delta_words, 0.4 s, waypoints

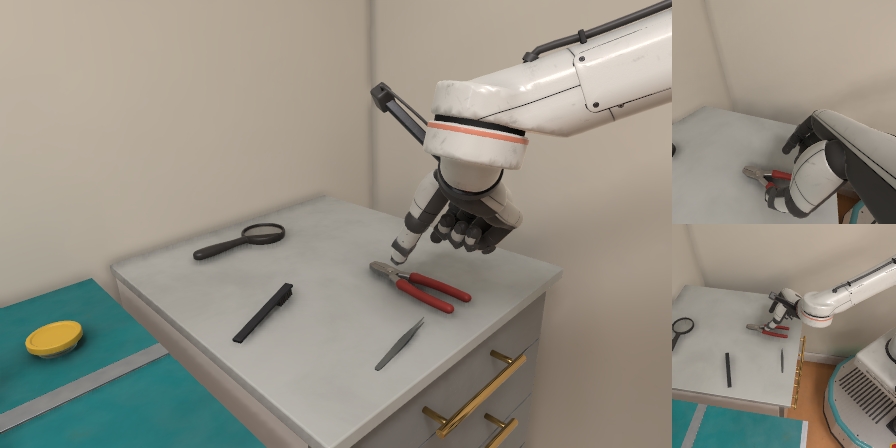R 111 285 632, -37 84 40, 72 -1 69, 42, tips 21 22 176, 21 110 177, 9 62 105, -14 57 94, -30 56 84. Camera 364, -1 37 93, 100 4 0

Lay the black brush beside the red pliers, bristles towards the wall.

R open 40t500470501i500533500m500500500r500500500l500500500
